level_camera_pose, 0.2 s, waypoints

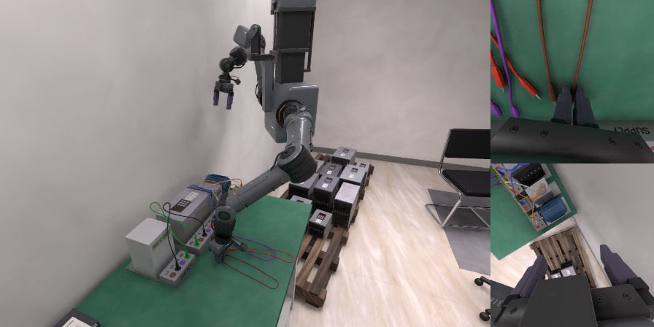R -135 334 1400, -16 98 -8, -74 -7 67, 94. L -123 802 753, -17 98 13, -60 0 -80, 10. Base. Camera 817, -1 45 90, 100 2 0
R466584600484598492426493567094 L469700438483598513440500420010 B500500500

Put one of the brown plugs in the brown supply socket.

R466583600 L470697438484598512440499420000
